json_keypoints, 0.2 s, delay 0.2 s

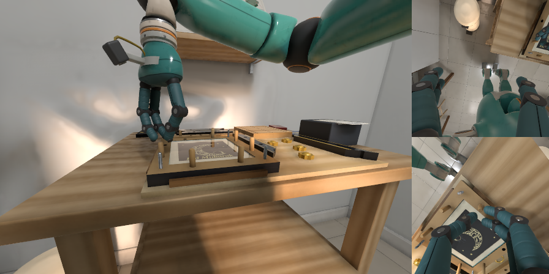R 446 -54 876, -6 3 -100, 82 57 -3, 8, tips 0 -14 145, 12 14 147, -12 9 145. L 359 192 1070, 0 0 -100, 0 -100 0, 126, tips 0 75 145, 12 -74 147, -12 -74 147. Base. Camera 178 -35 926, 91 -36 -22, -37 -93 0
{"right": {"points": [452.8, -57.8, 995.3, 434.2, -62.5, 876.0, 457.3, -46.2, 875.1], "thumb": [0.0, -13.8, 145.4], "index": [11.5, 14.3, 147.0], "middle": [-11.5, 8.9, 144.7]}, "left": {"points": [359.2, 192.1, 1189.6, 359.2, 119.0, 1069.6, 359.2, 265.1, 1069.6], "thumb": [0.0, 75.1, 145.4], "index": [11.5, -74.0, 146.6], "middle": [-11.5, -74.0, 146.6]}, "base": [0.0, 0.0, 0.000]}

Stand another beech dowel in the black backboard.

{"right": {"points": [536.1, -87.5, 1009.5, 516.9, -95.4, 889.9, 546.3, -74.8, 889.3], "thumb": [0.0, -17.0, 145.4], "index": [11.5, 16.3, 147.0], "middle": [-11.5, 16.0, 146.6]}, "left": {"points": [359.4, 192.0, 1189.7, 359.4, 118.9, 1069.7, 359.4, 265.0, 1069.7]}}
